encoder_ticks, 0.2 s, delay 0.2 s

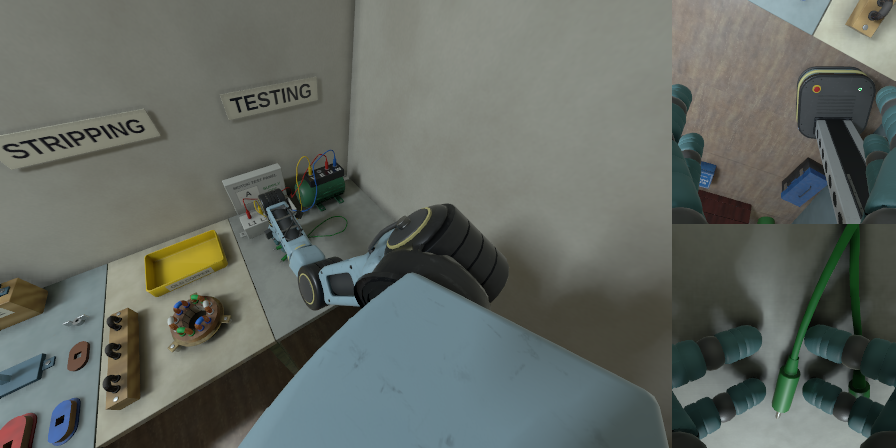R joints 30 -4 31 67 -18 -92 168, 507 -359 -8, 0 0 -100, -97 25 0, 22, tips 19 -19 109, 19 19 109, -19 19 109, -19 -19 109. L joints 95 64 -86 101 -86 98 -52, 473 311 291, 0 0 -100, 0 -100 0, 112, tips 19 66 131, 19 -66 131, -19 -66 131, -19 66 131. Torso joints 786. Base. Head -57 49. Camera 95 -62 663, 36 -55 -76, -84 -55 0
2393,2002,2405,2812,1839,1004,3957,22,19,-19,109,19,19,109,-19,19,109,-19,-19,109,3133,2774,1064,3197,1070,3160,1451,112,19,66,131,19,-66,131,-19,-66,131,-19,66,131,786,0,0,2048,1402,2607

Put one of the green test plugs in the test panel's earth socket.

2386,2008,2415,2822,1842,1001,3953,22,19,-19,109,19,20,109,-19,20,110,-19,-20,109,3134,2772,1064,3196,1070,3161,1452,112,19,66,131,19,-66,131,-19,-66,131,-19,66,131,785,0,0,2048,1402,2607
